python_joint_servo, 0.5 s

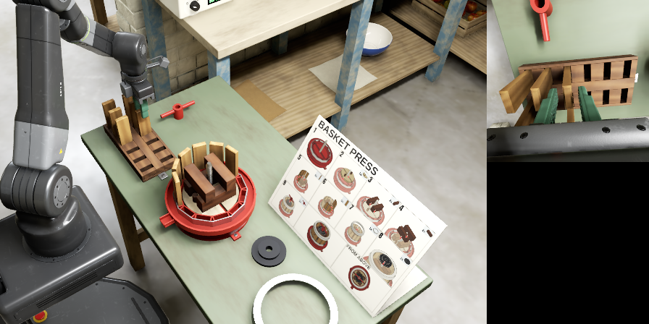R joints -42 39 97 0 44 42, 431 252 126, 0 0 -100, -1 -100 0, 30. Torso joints 480. Base. Camera -5 -865 1210, 39 54 -75, 82 -58 1
arm.servo_j([-0.739, 0.681, 1.700, 0.006, 0.762, 0.741])
arm.gripper.move(0.030)
torso.move(0.480)
base.move(0.000, 0.000, 0.000)

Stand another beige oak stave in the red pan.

arm.servo_j([-0.739, 0.680, 1.701, 0.006, 0.764, 0.741])
arm.gripper.move(0.000)
